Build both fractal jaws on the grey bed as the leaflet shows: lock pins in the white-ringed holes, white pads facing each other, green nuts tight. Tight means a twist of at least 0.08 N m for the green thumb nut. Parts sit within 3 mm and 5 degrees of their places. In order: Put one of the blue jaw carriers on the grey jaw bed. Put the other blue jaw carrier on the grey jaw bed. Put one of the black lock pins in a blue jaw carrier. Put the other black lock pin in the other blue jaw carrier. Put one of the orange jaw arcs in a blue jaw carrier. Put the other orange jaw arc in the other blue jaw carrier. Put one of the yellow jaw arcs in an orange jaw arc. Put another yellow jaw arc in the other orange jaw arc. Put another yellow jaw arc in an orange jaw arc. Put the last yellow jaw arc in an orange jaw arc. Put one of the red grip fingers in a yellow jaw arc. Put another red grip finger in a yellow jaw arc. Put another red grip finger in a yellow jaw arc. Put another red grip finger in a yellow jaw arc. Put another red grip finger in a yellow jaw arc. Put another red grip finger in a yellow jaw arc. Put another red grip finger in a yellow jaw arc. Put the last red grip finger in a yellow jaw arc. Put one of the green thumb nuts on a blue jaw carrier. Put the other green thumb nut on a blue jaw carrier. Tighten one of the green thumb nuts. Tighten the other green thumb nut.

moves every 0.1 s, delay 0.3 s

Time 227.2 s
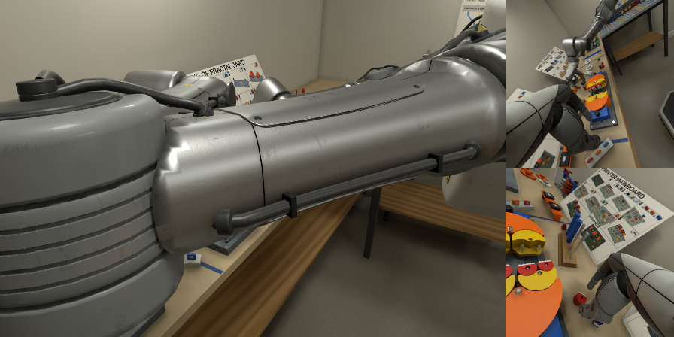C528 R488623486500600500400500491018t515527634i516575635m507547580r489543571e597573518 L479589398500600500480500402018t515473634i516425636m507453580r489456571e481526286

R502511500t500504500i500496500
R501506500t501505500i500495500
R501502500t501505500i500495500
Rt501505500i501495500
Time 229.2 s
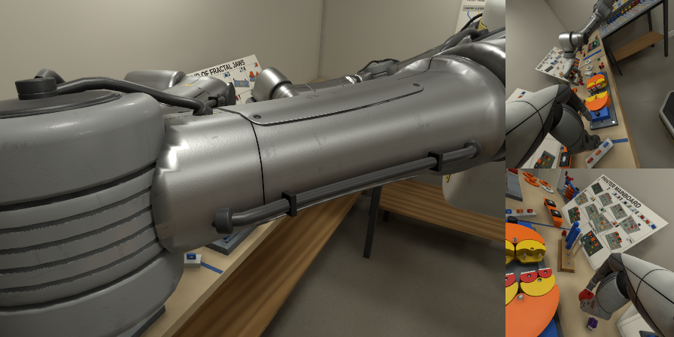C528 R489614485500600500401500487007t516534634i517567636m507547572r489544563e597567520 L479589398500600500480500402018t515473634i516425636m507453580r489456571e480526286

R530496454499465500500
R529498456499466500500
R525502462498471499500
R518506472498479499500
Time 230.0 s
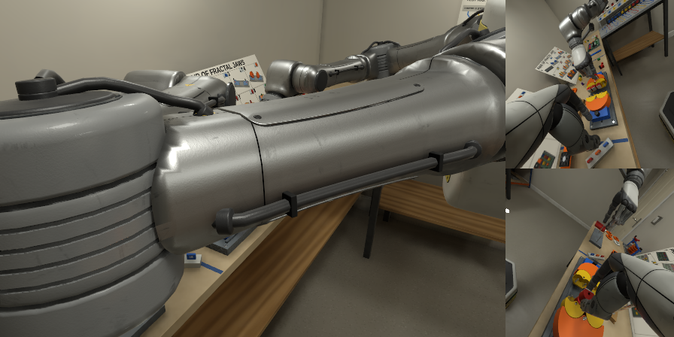C528 R508607454499600500441499419007t516534634i517567636m507548569r489546561e595557524 L479589398500600500480500402018t515473634i516425636m507453580r489456571e480526286

R501505499
R501503500
hold
R501500500
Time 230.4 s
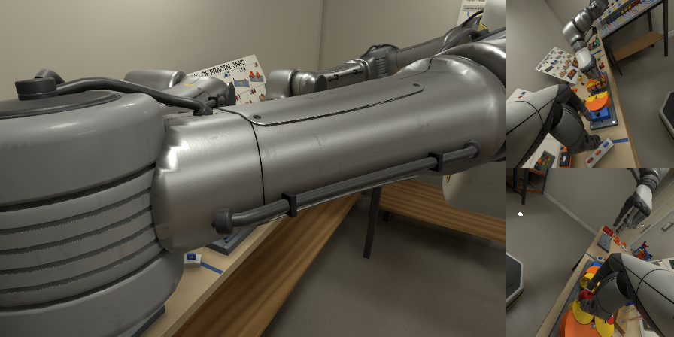C528 R510611452499600499447498415007t516534634i517567636m507548569r489546561e595559523 L479589398500600500480500402018t515473634i516425636m507453580r489456571e480526286

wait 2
R501501500
R501503500
R501503500501499499500
R501502500
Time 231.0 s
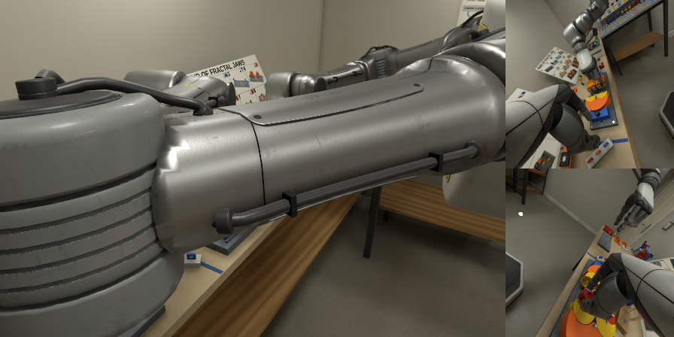C528 R510613452499600499447498415007t516534634i517567636m507548569r489546561e595560523 L479589398500600500480500402018t515473634i516425636m507453580r489456571e480526286

R501501500500500500500
hold
hold
hold
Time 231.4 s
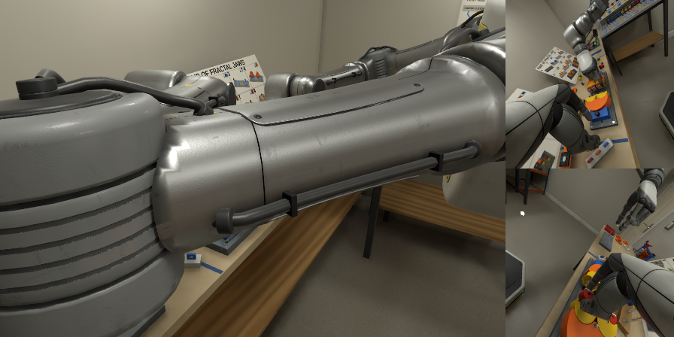C528 R510614452500600499448499415007t516534634i517567636m507548569r489546561e594560522 L479589398500600500480500402018t515473634i516425636m507453580r489456571e480526286

R501501500500501500500
R501503499
R501505499500501500500
R501504500
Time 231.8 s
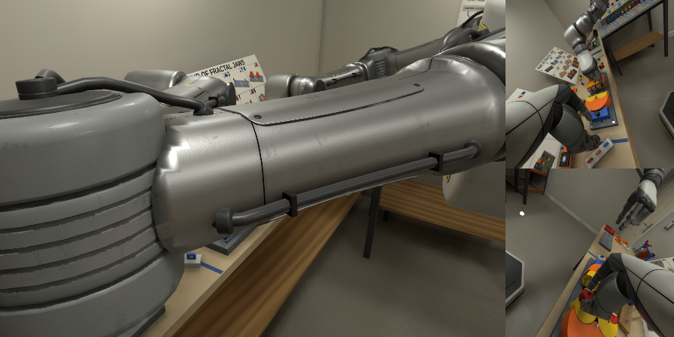C528 R510614452500600499448499415007t516534634i517567636m507548569r489546561e595560522 L479589398500600500480500402018t515473634i516425636m507453580r489456571e480526286

hold
R502500500
hold
hold
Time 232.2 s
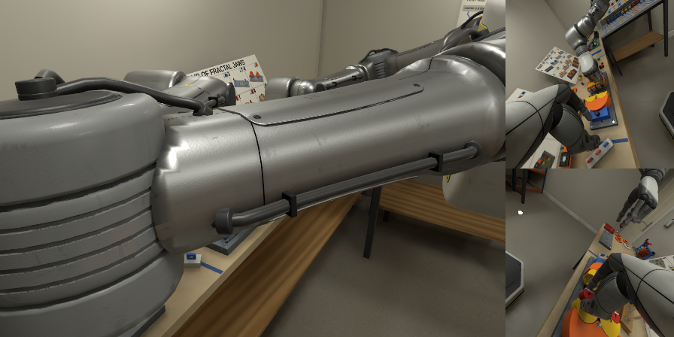C528 R510616452500600499447499415007t516534634i517567636m507548569r489546561e595561522 L479589398500600500480500402018t515473634i516425636m507453580r489456571e480526286

Rt501506499i501494498
Rt500502500i500498500
Rt500499500i500501500
hold
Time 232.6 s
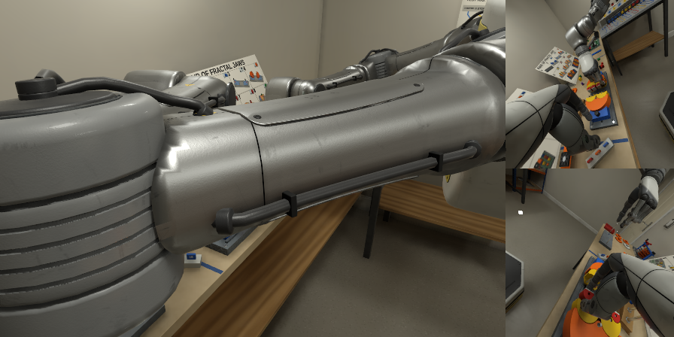C528 R510616452500600499447499415007t516534634i517567636m507548569r489546561e595562522 L479589398500600500480500402018t515473634i516425636m507453580r489456571e480526286

Rt500499500
Rt500499500i500501500
Rt500497500i500503500
Rt499493500i500507500m500500502r500499503
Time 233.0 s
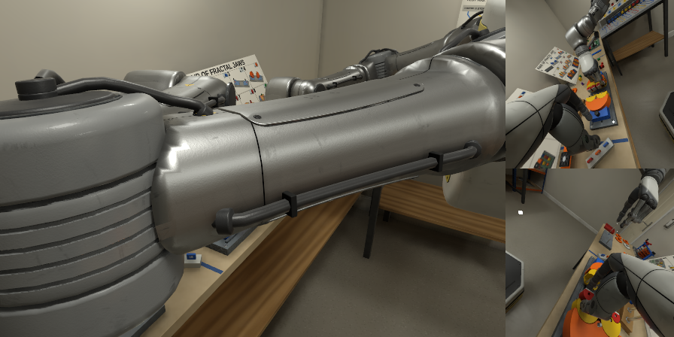C528 R510616452500600499447499415010t516533634i517569636m507548569r489546561e595562522 L479589398500600500480500402018t515473634i516425636m507453580r489456571e480526286

Rt499492500i500505500m500501504r500499506
Ri499503500m500498508r500499506
Rt499496500m500498508r500499506
Rt500499500m500498505r500499505
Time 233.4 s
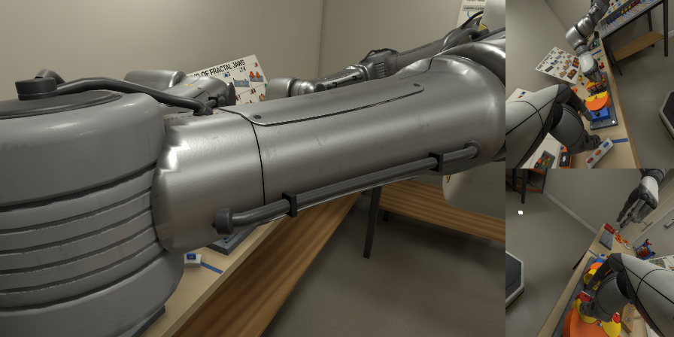C528 R510616452500600499447499415016t515528634i517574636m507548570r489545562e595562522 L479589398500600500480500402018t515473634i516425636m507453580r489456571e480526286

Rt500501500m500500502
R501498500t500502500i500499500m500501502
R501495500
R501488500t500502500
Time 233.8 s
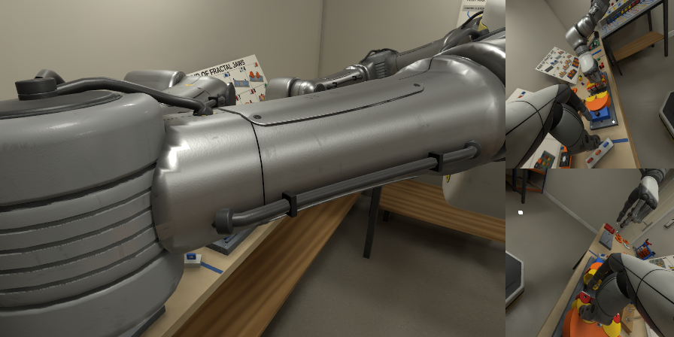C528 R510616452500600499447499415020t514524634i516575636m507546578r489543570e595562522 L479589398500600500480500402018t515473634i516425636m507453580r489456571e480526286

R501482501
R505473505500502500500
R510468512500505500500
R518471525500509500500
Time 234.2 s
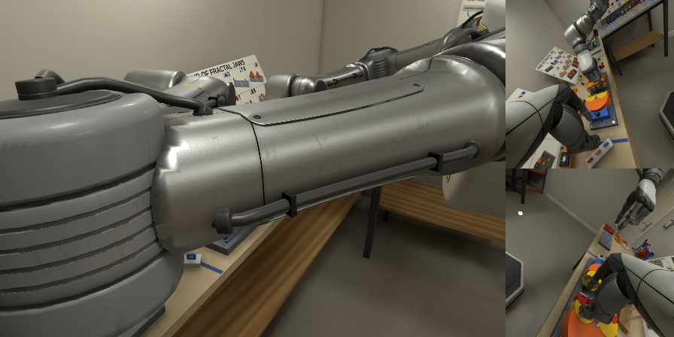C528 R510614452500600499447499415019t515526634i516575636m507547580r489543571e595560522 L479589398500600500480500402018t515473634i516425636m507453580r489456571e480526286

R526478537500514500500
R531483545500516500500e551477515
R532485546500517499500e552474512
R531486546500517499500e552472508
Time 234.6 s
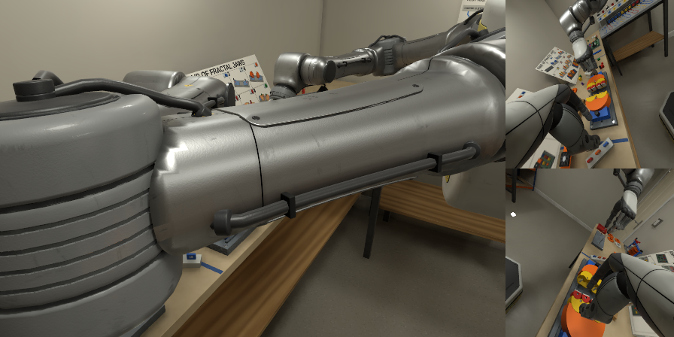C528 R515602459499600499439499421018t515527634i516574636m507547580r489543571e601553527 L479590398500600500480500402018t515473634i516425636m507453580r489456571e480526286

R530486546500517499500
R531486545501517499500
R530486543501516500500
R525488536500513500500
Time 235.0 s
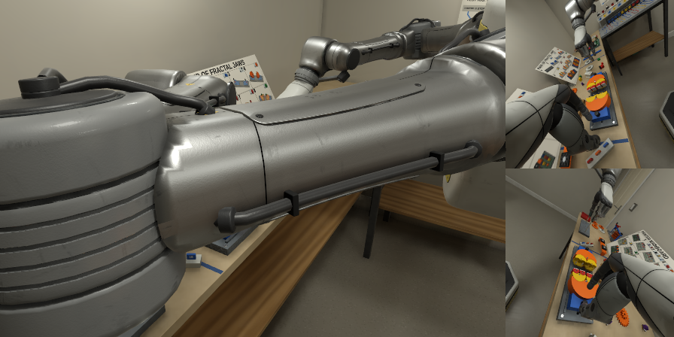C528 R528595479499600499421499439018t515527634i516574636m507547580r489543571e624542532 L479589398500600500480500402018t515473634i516425636m507453580r489456571e481526286

R519491528500510499500
R511495515501506499500
hold
R500499500
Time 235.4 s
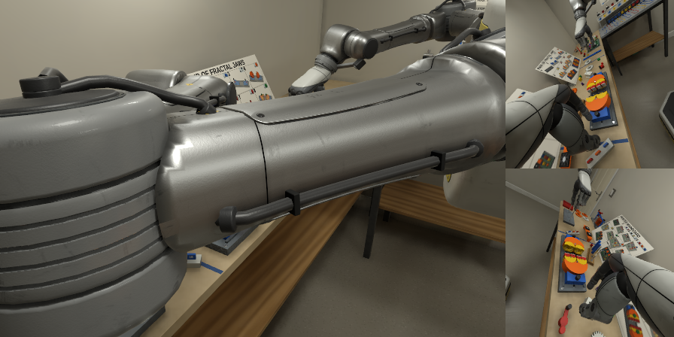C528 R539590495500600499410499457018t515527634i516574636m507547580r489543571e644530531 L479589398500600500480500402018t515473634i516425636m507453580r489456571e480526286

hold
hold
B502494498
B505484495
